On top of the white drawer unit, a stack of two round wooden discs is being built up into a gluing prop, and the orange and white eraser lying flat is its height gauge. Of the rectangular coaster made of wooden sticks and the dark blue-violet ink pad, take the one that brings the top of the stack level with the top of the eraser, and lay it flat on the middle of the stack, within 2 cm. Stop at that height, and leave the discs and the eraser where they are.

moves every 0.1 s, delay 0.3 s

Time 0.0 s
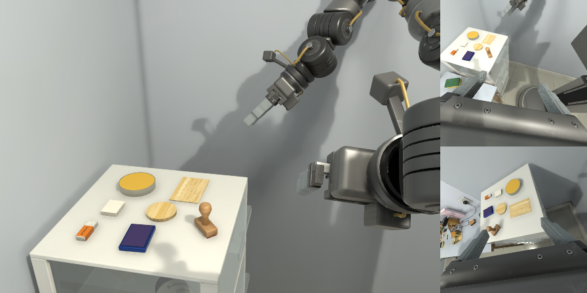C525 R516591477428568486516535592110e601507527 L539565358496563577599514494110e556535246

hold
R499500500500499500500
R496501500501498500500
R491503500502495499500
R487505500503491499500
R482507500505487499500
R479508500506484499500
R477509500507482498500
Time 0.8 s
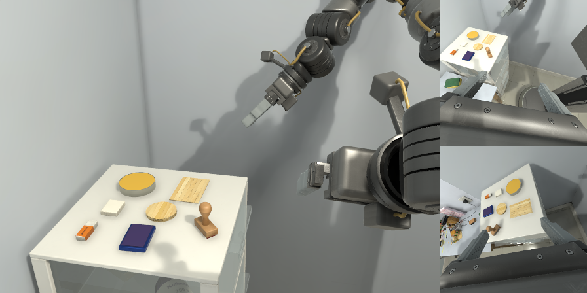C525 R514591477429568485513534593110e600508528 L539565358495563577599514494110e556535246

R477509500507481498500
R478509499507481498500
R480509499507480498500
R481510499508480498500
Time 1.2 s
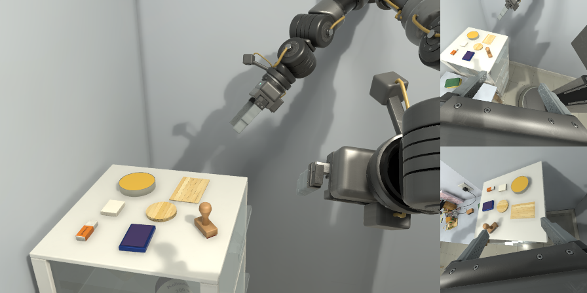C525 R506594477434571476494527596110e595514529 L539565358495563577599514494110e556535246

R482510499508480498500
R482511499508481498500
R483511499508481498483
R484513499507481498500
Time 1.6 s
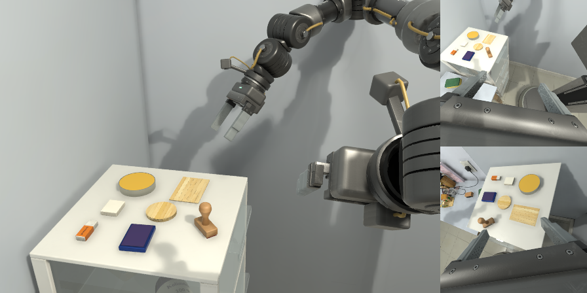C525 R498598477444576467469518593110e589526530 L539565358495563577599514494110e556535246

R485513498508480498500
R485514497508480497500e464523482
R486515496508480497500e465509483
R487516497508480498500e466501484
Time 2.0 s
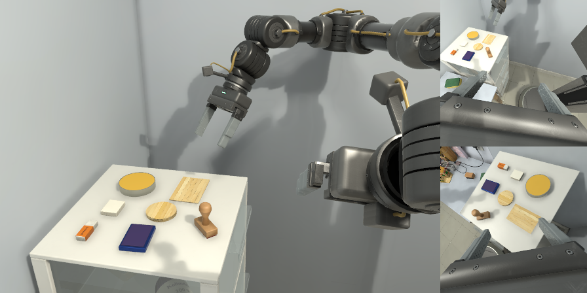C525 R492602477455581461446510584094e579549527 L539565359495563577599514494110e556535246

R488517497508480498500e467499483
R489518498508480498500e469495483
R490520497508480498500e469494482
R491521497508481498500e472493482
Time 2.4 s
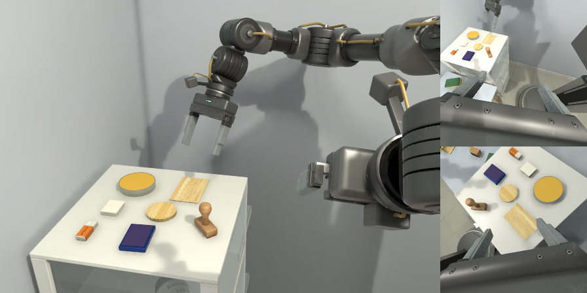C525 R486608475469586459425504566093e565556521 L539566358495563577599514494110e556535246

R492522496507481498500e473497480
R494522497507483499500e477496483
R496522497506485499500e480498484
R497521497505489499500e484497487
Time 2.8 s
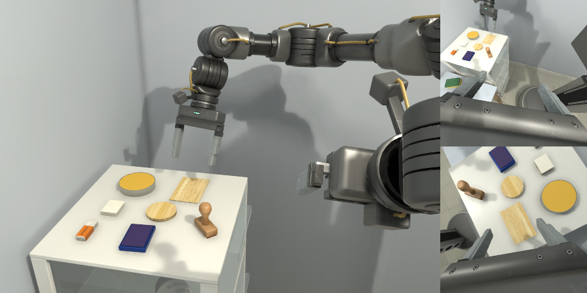C525 R482616474482591461410501544093e553554514 L539565358495563577599514494110e556535246

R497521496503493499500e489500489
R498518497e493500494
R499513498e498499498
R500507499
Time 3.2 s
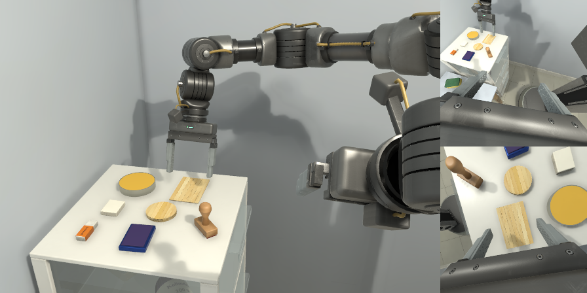C525 R480624473491594466403500525093e545552507 L539565358495563577599514494110e556535246

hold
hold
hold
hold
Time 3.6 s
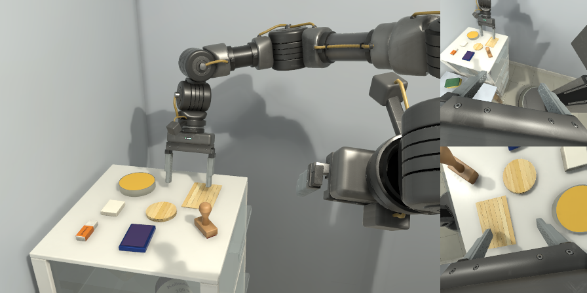C525 R479630472493594467403500522093e543552506 L539566358495563577599514494110e556535246

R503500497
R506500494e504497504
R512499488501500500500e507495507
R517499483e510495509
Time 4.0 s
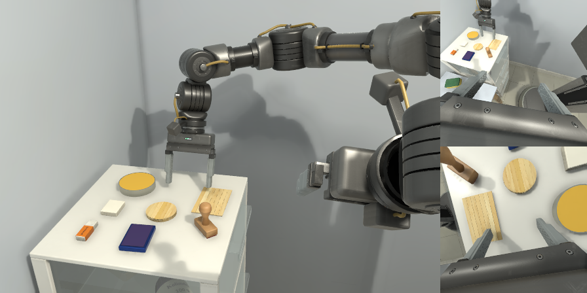C525 R479630472493594467403500522093e543552506 L539565358495563577599514494110e556535246

R522500479501500500500e509499509
R523501478e509501508
R520501481e507503506
R516501485500500500500
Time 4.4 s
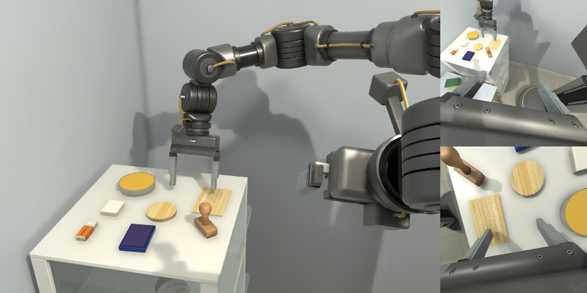C525 R483630468492594468403500523093e545551508 L539565358496563577599514494110e556535246

R510501489
R506502494
R503502497
hold
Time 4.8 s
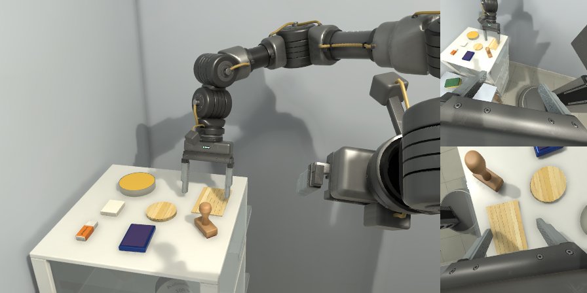C525 R491630460492595468403500523093e548552511 L539565358496563577599514494110e556535246

hold
hold
R501501500
R501503499
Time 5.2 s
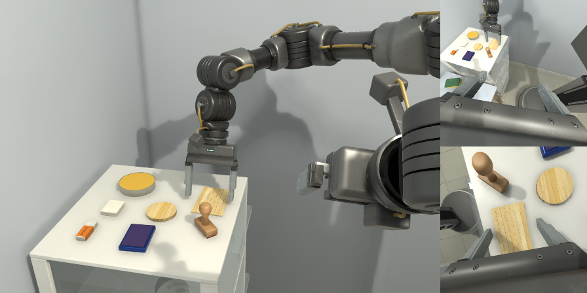C525 R493631459492595468403500523093e549552511 L539565358495563577599514494110e556535246

R502505499
R501506499
R501506500
R501506500
R501506500
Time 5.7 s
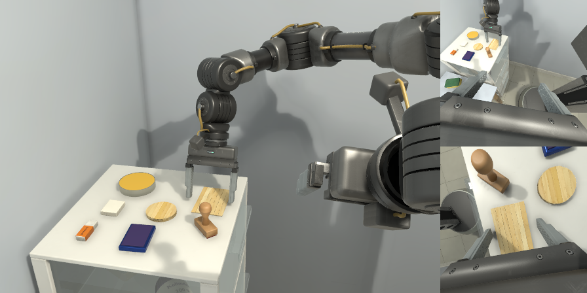C525 R493632459492595468403500523093e549553511 L539565358495563577599514494110e556535246

R501506500
R500500500
hold
hold
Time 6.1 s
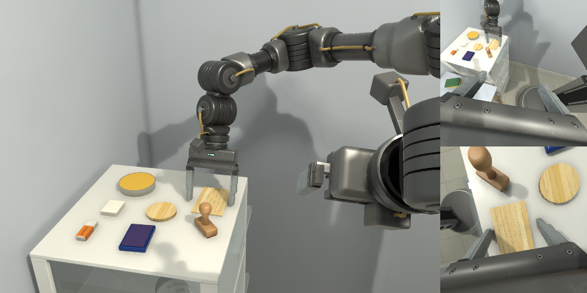C525 R493634459493594468403500523093e549554511 L539565358495563577599514494110e556535246

hold
hold
hold
R501499500501500500493
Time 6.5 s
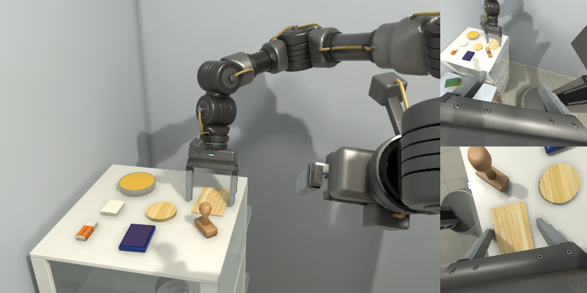C525 R493634458493595468403500523093e549554511 L539566358496563577599514494110e556535246

R501499500501500500474
R500499500500500500500
hold
hold
hold
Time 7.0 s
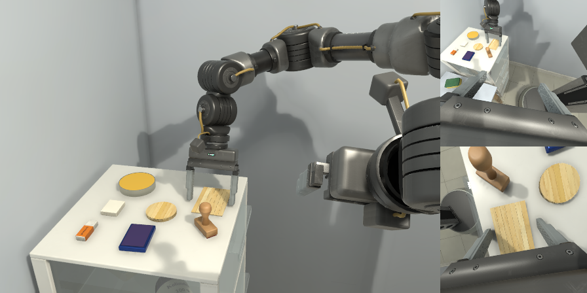C525 R493634459493595469403500523089e549553511 L539565358495563577599514494110e556535246

hold
R500496500500500500492
R500491500
R497482499
R491476497
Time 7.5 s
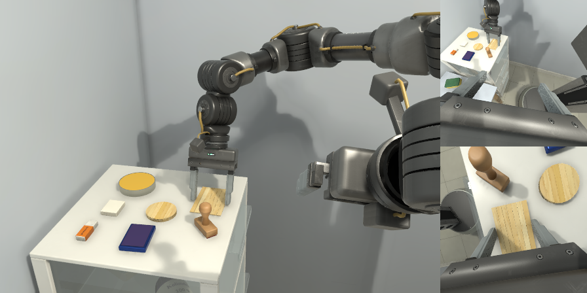C525 R493634459493595469403500523073e549553511 L539565358495563577599514494110e556535246

R476476493500499500500e480486486
R462482488500498499500e467485473
R453490484500497500500e461484465
R452497483501497500500e461488459
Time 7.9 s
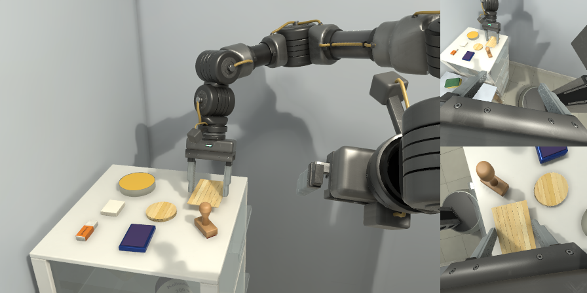C525 R491627458492595468403500523073e548551511 L539565359495563577599514494110e556535246

R458502484
R466504485500499501500
R476509488500499501500
R484512492
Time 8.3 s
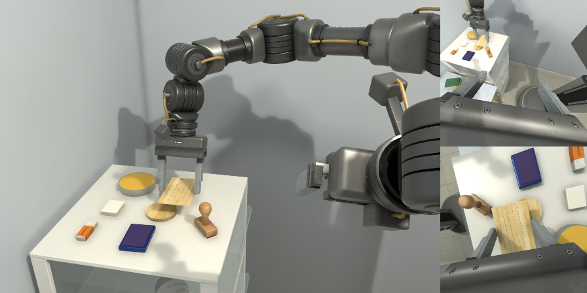C525 R473623452495595468402501519073e535546498 L539566358495563577599514494110e556535246

R492512496
R497509498
hold
hold
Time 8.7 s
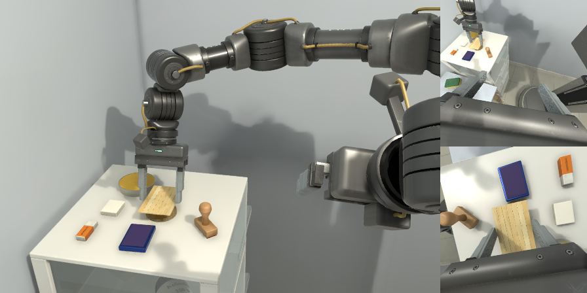C525 R465627448495595468402500518073e526546486 L539565358495563577599514494110e556535246

hold
R500500500
hold
R500502500
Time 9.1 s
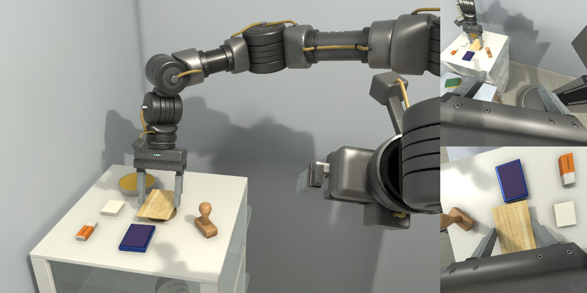C525 R464628448494595468402500518073e526547485 L539565358495563577599514494110e556535246

R502506500
R502508500
R502508500
R500505500
hold
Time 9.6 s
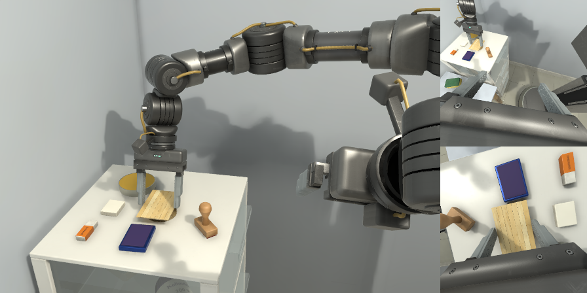C525 R464629448494595468402500518073e526548485 L539565358495563577599514494110e556535246

hold
hold
R500500500500500500513
hold
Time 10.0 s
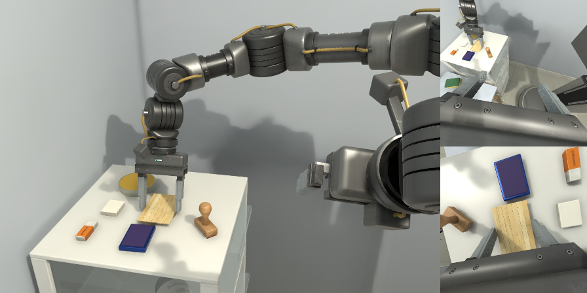C525 R465632448494595468402500518073e526549485 L539565358495563577599514494110e556535246

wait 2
R501498500
R501494500
R500487500
R500478500498500500500
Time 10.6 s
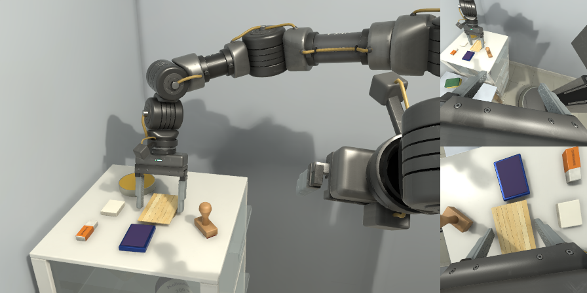C525 R465632448494595468402500518086e526549485 L539565358495563577599514494110e556535246

R500470501497500500500
R501462503495500501500e505479514
R501461503495500501500e507476513
R501464505496500501500e507479511
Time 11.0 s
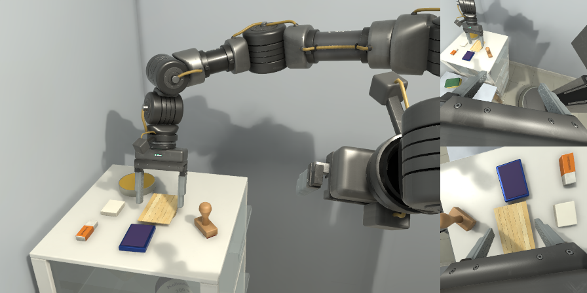C525 R465627448494594468402500518086e526547486 L539565358495563577599514494110e556535246

R501473504497500500500e504482506
R501482504498500500500e504485505
R501490502
hold
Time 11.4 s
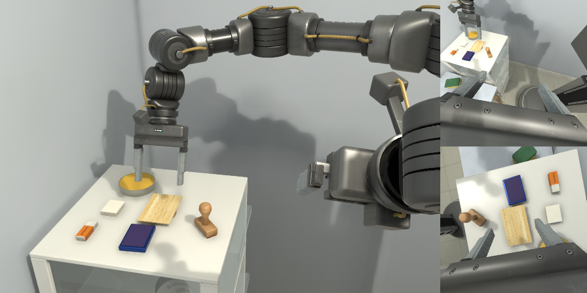C525 R465613449493592462402500518086e528539491 L539565358495563577599514494110e556535246

R500499500
hold
hold
R500500500
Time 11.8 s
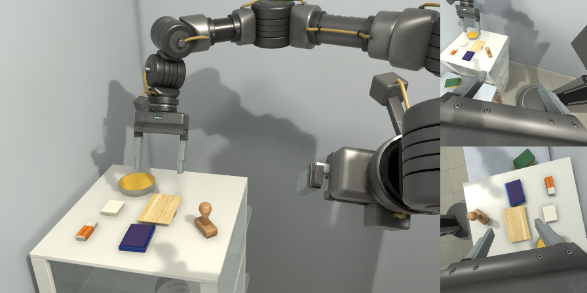C525 R465608450493592461402500518086e530535492 L539565358495563577599514494110e556535246

hold
hold
hold
hold
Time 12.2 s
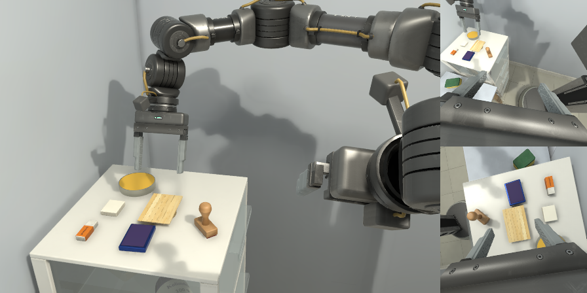C525 R465608450493592461402500518086e529535492 L539565358495563577599514494110e556535246

hold
hold
hold
hold
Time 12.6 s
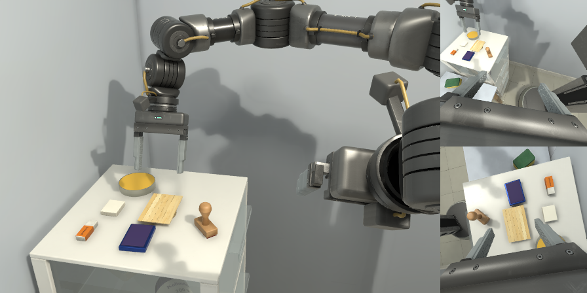C525 R465608450493592461402500518086e529535492 L539565358495563577599514494110e556535246

done
